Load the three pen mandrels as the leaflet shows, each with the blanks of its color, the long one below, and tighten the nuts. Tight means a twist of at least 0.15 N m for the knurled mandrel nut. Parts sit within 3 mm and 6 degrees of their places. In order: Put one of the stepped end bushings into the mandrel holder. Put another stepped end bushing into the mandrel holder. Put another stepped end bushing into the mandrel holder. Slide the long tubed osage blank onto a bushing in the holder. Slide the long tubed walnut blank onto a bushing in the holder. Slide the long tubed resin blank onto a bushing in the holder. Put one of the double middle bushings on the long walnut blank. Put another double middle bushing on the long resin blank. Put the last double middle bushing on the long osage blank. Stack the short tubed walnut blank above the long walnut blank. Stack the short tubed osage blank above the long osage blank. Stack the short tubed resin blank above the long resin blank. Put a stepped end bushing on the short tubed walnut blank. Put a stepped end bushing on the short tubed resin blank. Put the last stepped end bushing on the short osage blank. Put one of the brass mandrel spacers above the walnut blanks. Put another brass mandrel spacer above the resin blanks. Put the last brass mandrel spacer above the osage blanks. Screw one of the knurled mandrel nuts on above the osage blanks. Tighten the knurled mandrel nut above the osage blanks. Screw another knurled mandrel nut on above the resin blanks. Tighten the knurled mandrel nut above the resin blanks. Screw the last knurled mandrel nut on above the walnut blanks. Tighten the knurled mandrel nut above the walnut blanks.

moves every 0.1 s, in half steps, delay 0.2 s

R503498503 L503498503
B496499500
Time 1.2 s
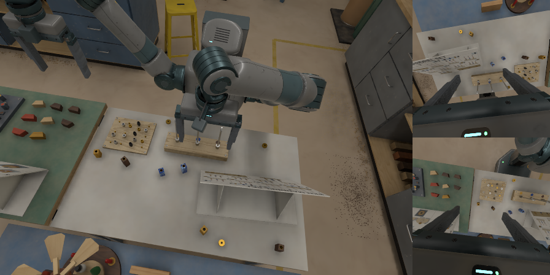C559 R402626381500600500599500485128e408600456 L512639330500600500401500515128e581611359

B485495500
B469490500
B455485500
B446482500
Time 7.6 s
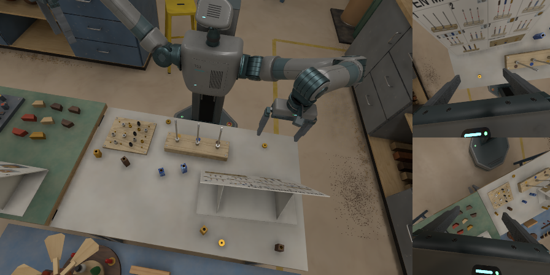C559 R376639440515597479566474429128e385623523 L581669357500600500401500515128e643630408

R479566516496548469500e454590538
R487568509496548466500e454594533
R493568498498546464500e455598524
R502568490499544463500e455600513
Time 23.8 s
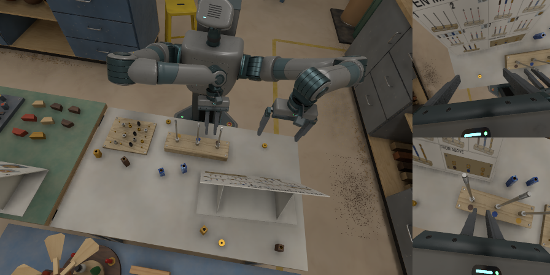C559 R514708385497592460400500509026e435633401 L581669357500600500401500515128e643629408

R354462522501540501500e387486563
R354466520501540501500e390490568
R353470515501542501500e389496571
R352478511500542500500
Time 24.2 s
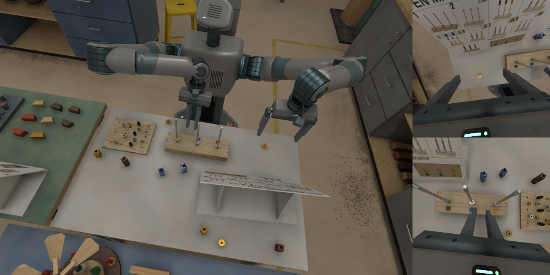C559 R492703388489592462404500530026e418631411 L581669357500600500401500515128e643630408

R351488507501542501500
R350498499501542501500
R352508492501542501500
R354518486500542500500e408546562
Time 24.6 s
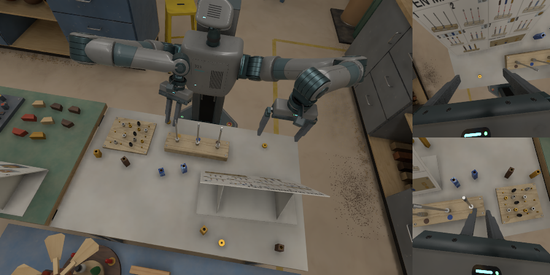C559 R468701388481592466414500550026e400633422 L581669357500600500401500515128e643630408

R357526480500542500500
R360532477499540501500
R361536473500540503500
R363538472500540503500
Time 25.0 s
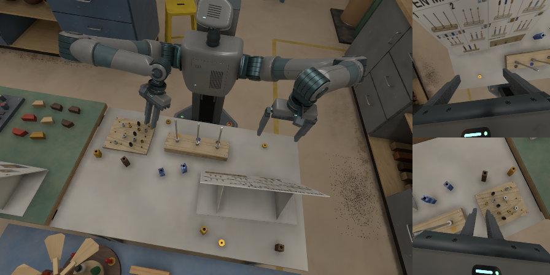C559 R449704385475592471425501567026e385641432 L581669357500600500401500515128e643630408

R363538472500540500500e445556546
R367538474499538501500e449552545
R371538475499536501500e455550543
R391538479499530501500e467542532
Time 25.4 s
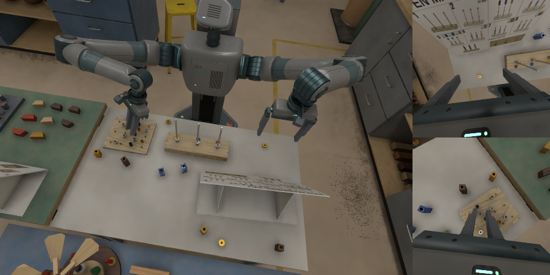C559 R424711380469592478444500583026e375650440 L581669357500600500401500515128e643630408

R419540484499522501500
R451532490499514501500
hold
hold
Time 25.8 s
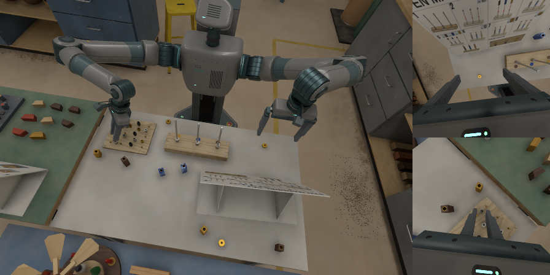C559 R412717377466592482454500589026e370656444 L581669357500600500401500515128e643630408

hold
hold
hold
hold
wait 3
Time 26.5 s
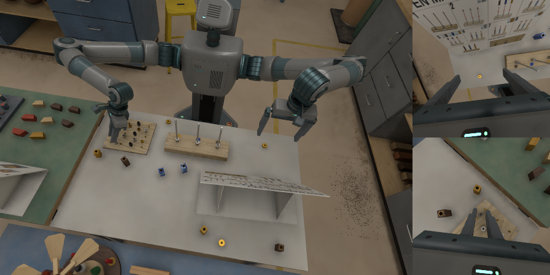C559 R411718377465592482455501589026e370657444 L581669357500600500401500515128e643630408

R503498500
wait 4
R503516503
R503534503501500501500
R503548503
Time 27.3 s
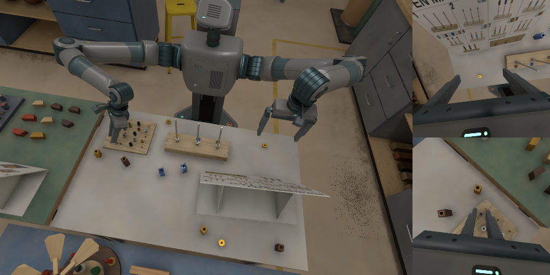C559 R412719377465592482455501589026e370657444 L581669357500600500401500515128e643630408

R500550503
R500542503
R500530503
R501518501
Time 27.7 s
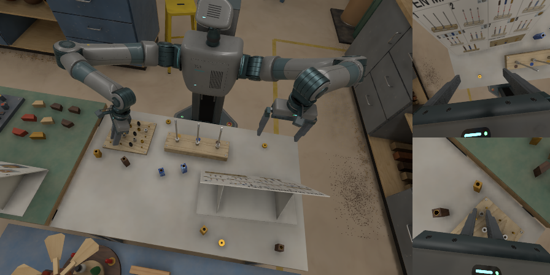C559 R412726377465592483455499589026e370661442 L581669357500600500401500515128e643630408

hold
hold
hold
hold
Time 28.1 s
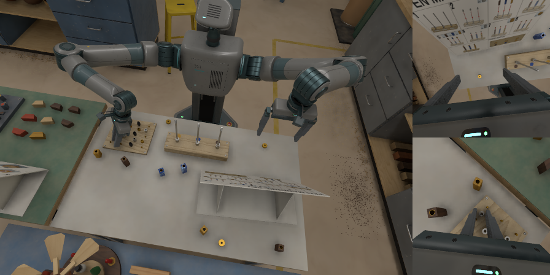C559 R412729377465592483455500589026e370662442 L581669357500600500401500515128e643630408

R500498503500500500474
hold
hold
hold
R501486501
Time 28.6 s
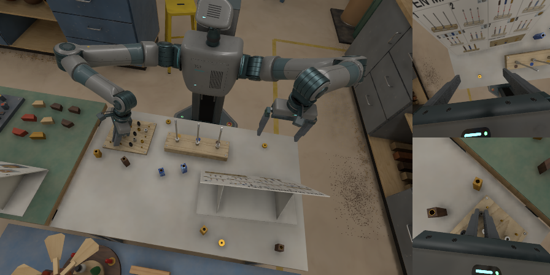C559 R412729377465592483455500589015e369662442 L581669357500600500401500515128e643630408

R501470501
R508442501499494499500
R521414503500486500500e511456506
R545400508500480500500
R577402515500474500500
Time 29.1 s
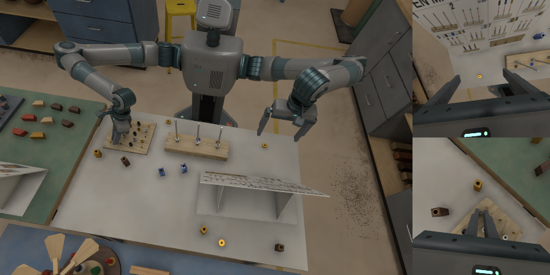C559 R413722377466592481453500588015e370659443 L581669357500600500401500515128e643630408

R605416519500474500500
R623432522500474500500
R632442525500474500500e564434446
R636446527500474500500e570432446
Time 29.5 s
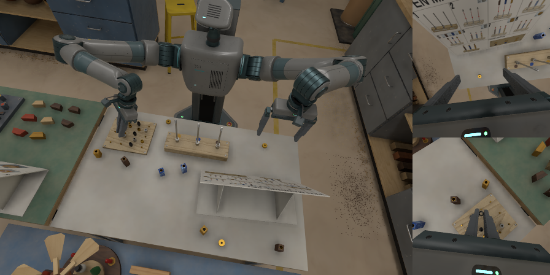C559 R426708379468592477441500581015e376649440 L581669357500600500401500515128e643630408

R637448528501474499500e575432446
R636448527501474499500e581434447
R636450527501474499500e587436450
R636450527501474499500e592436453
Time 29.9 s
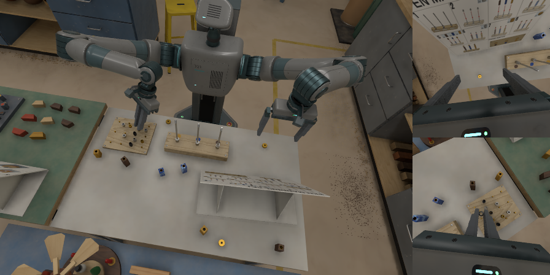C559 R448699383472592472430500571015e387638431 L581669357500600500401500515128e643630408

R636450527501474499500
R636448527501474499500
R636448524500476500500
R637448522499476499500
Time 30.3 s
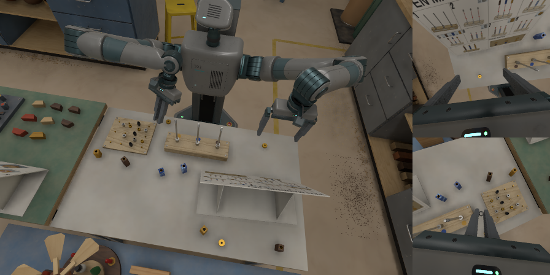C559 R472690388476592469419499559015e403628424 L581669357500600500401500515128e643630408

R638448514499476499500
R637448504500474497500
R630450484501472499500e602470471
R618452462500470500500e593484469
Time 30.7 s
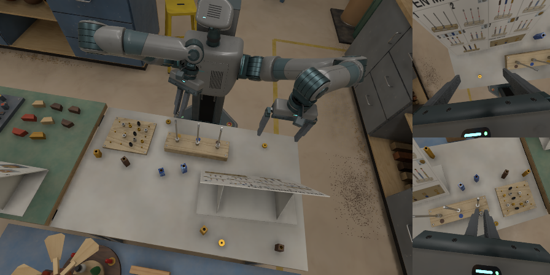C559 R494682389481592466412499548015e420619419 L581669357500600500401500515128e643630408

R592462447499474499500
R556476442499482499500
R525488453
R506496471
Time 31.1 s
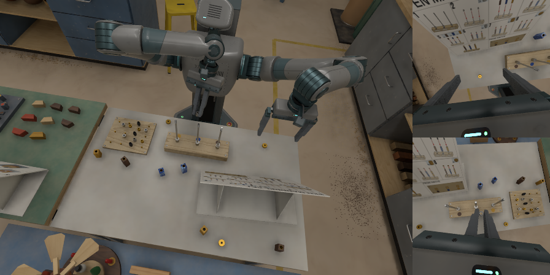C559 R509677381485592464407499536015e433617414 L581669357500600500401500515128e643630408

hold
hold
hold
hold
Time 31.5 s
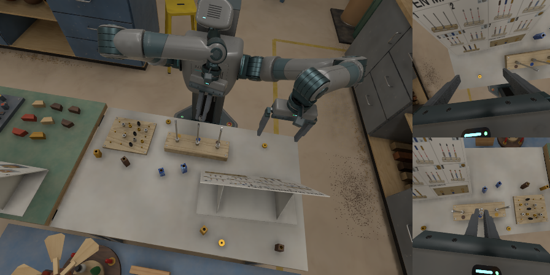C559 R509677379486592464406500535015e434619413 L581669357500600500401500515128e643630408

hold
hold
hold
R496498504
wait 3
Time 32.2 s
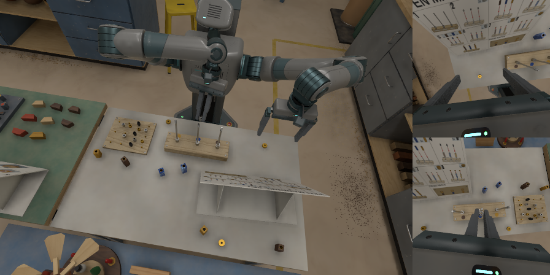C559 R509677379486592464406500535015e434619413 L581669357500600500401500515128e643630408

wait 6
R495498494
R491500487
R488502481
R490506482
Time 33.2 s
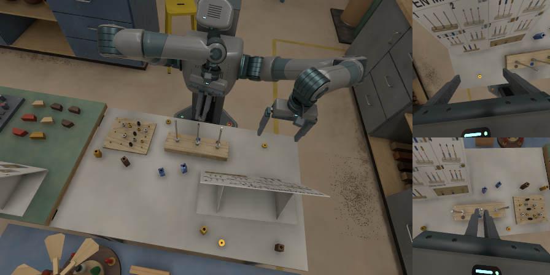C559 R508677378486592464406500535015e434619413 L581669357500600500401500515128e643630408

R492508488
R496508496
R497508500
R499508501
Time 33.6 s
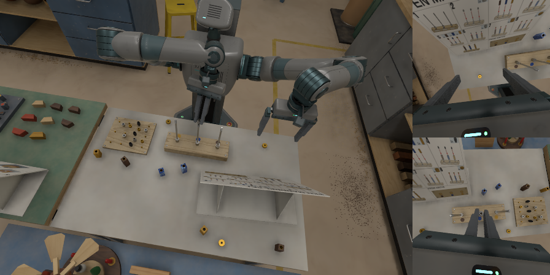C559 R507678375486592464406500535015e433620412 L581669357500600500401500515128e643630408

R497510503
R497516503
R497536503
R500560503
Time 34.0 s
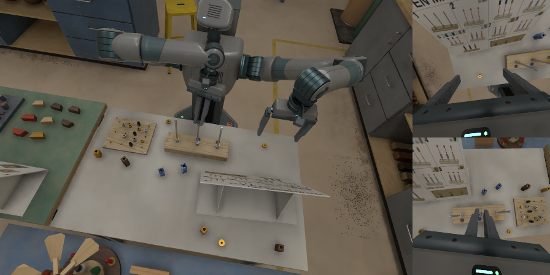C559 R507680375486592464406500535015e433621411 L581669357500600500401500515128e643630408

R499588501
R499606501499498499500
R497618503
R499620501
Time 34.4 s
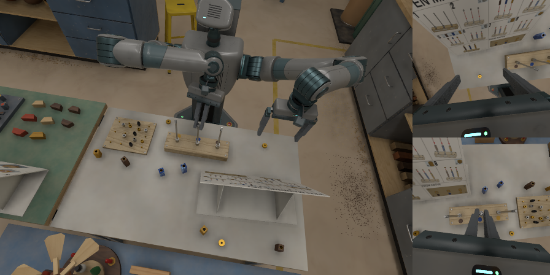C559 R507694375486592464406499535015e433626408 L581669357500600500401500515128e643630408

R498612504e505552463
R498598504e506546468
R498574504
R498550504
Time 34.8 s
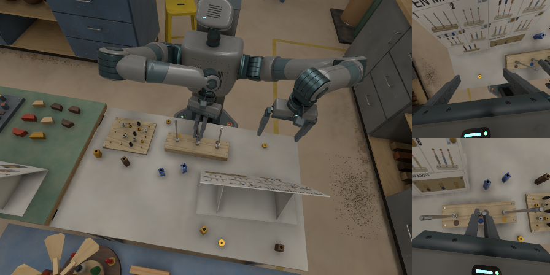C559 R507712375487592463406500535015e433634402 L581669357500600500401500515128e643630408

hold
hold
R500502503
hold
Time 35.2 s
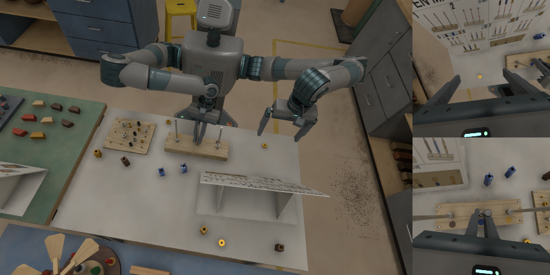C559 R507716375487592463406500535015e433637400 L581669357500600500401500515128e643629408

hold
hold
R500500503500500500515
R500500503500500500512
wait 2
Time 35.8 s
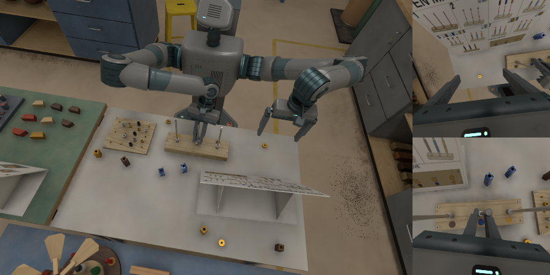C559 R507717375486592463406500535027e434637399 L581669357500600500401500515128e643629408

R502492514
R510484539
R503474561500498500500
R477468577500494500500
R437464574500490500500
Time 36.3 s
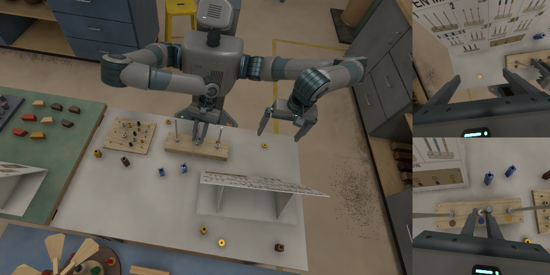C559 R508716378487592463406500535027e435635400 L581669357500600500401500515128e643629408

R397468562500484500500
R371472545500482500500e350508569
R356480531501480501500e332526582
R353486521501480501500e326542593
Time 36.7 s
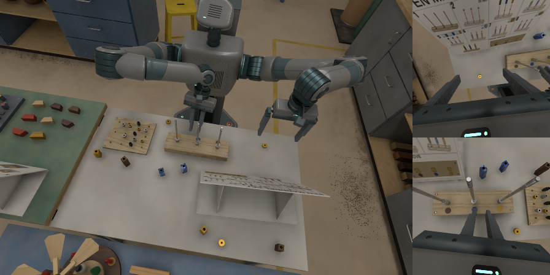C559 R499710389489592462404500529027e420633408 L581669357500600500401500515128e643629408

R351492512501480501500e327562600
R350500499501480501500e333578608
R351508488501480501500e346590613
R353518476501480501500e364594615
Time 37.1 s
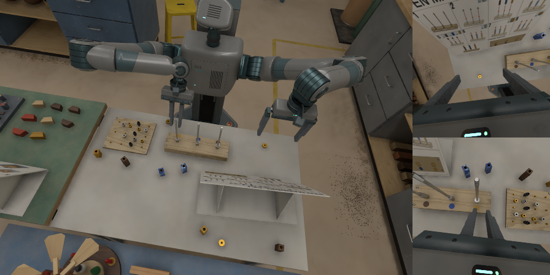C559 R476708391493592461402500518027e393641423 L581669357500600500401500515128e643630408

R356522467500480500500
R361526460500482500500
R365528459499482501500
R383532465499484501500
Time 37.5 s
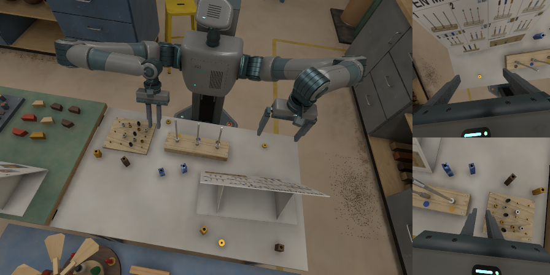C559 R450712386499592461400501505027e372656442 L581669357500600500401500515128e643630408

R412534473499488501500
R446530484499492501500
hold
R490508498
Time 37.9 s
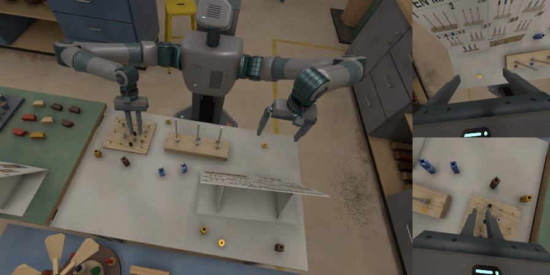C559 R434717381502592461400501497027e363667454 L581669357500600500401500515128e643630408

R499502501
hold
hold
hold
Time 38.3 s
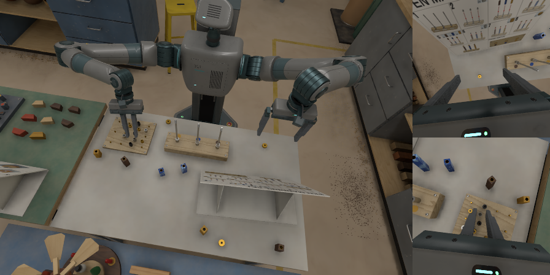C559 R433718381502592461400500497027e363668455 L581669357500600500401500515128e643630408

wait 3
R504496502
R506496500
hold
R503498500
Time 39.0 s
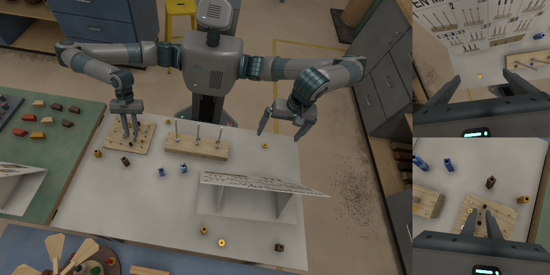C559 R433718381502592461400500497027e363668454 L581669357500600500401500515128e643630408

hold
hold
R501512501500492500497
R503528503500486500500
R503544503500484500500e492522509
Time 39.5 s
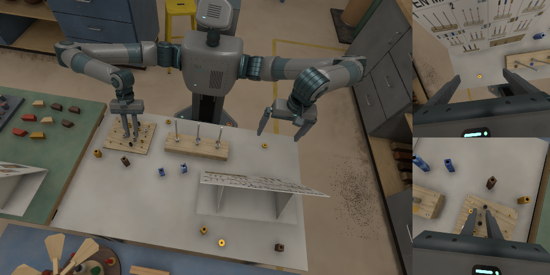C559 R433718380502592461400500496023e363668454 L581669357500600500401500515128e643630408

R503550503500488500500e492518509
R501546501e496516504
R501534501
R501520501
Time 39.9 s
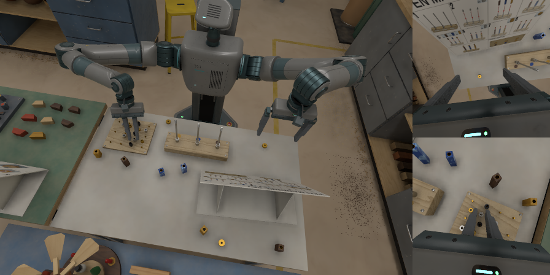C559 R434727381505592461401500489024e362671456 L581669357500600500401500515128e643630408

hold
hold
hold
hold
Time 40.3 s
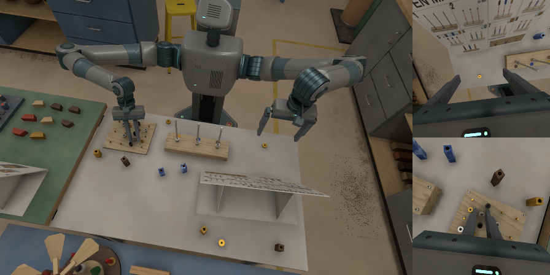C559 R434729381505592461401500489024e362672456 L581669357500600500401500515128e643630408

R499498501499500501477
hold
hold
R501498501
R501488501
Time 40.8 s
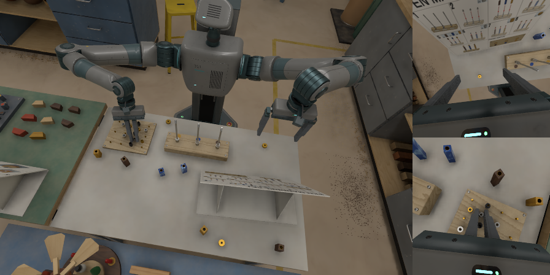C559 R433729381504592461401500489015e361673456 L581669357500600500401500515128e643630408

R501470501
R507440502
R517408504
R539388505500502500500
R566384508e539422447
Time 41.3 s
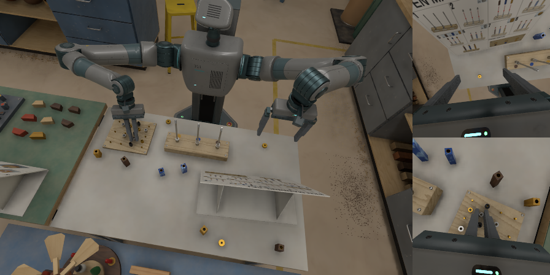C559 R434724381504592461401500489015e362670455 L581669357500600500401500515128e643630408

R592390510500504500500e554408431
R607398512
R615406513
R620408514501502499500
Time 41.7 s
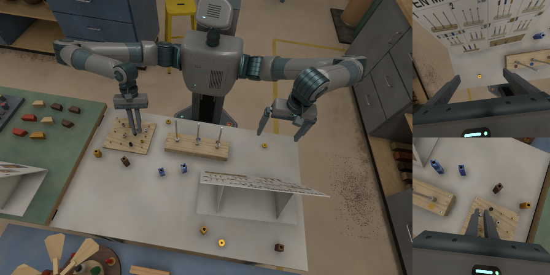C559 R446704382504592461400500490015e369656446 L581669357500600500401500515128e643629408

R620410514501502499500
R620410514500504500500e597402438
R618412513e600404446
R615414513e602408455
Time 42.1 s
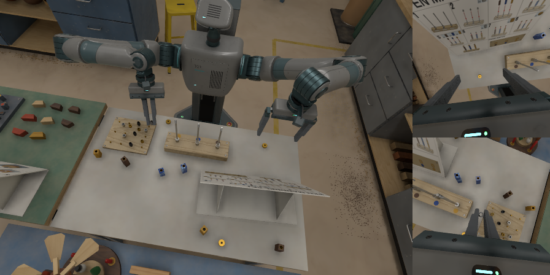C559 R465690384503592461400500492015e383641434 L581669357500600500401500515128e643630408

R599428506500502500500
R571450490
R544474483
R519488483
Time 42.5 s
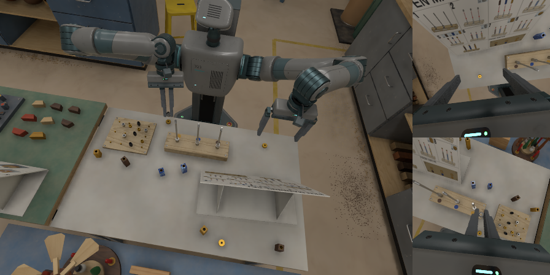C559 R481678385502592461400499493015e398628428 L581669357500600500401500515128e643630408

hold
hold
R500498503499500499500
hold
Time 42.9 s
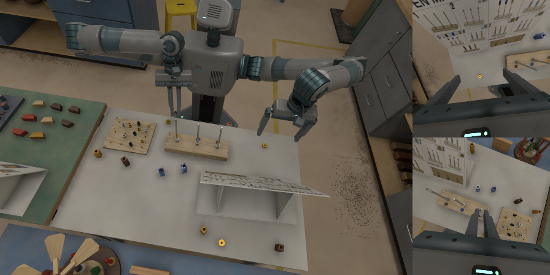C559 R484677382502592461400499494015e401627426 L581669357500600500401500515128e643630408

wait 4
R497498503
hold
hold
hold
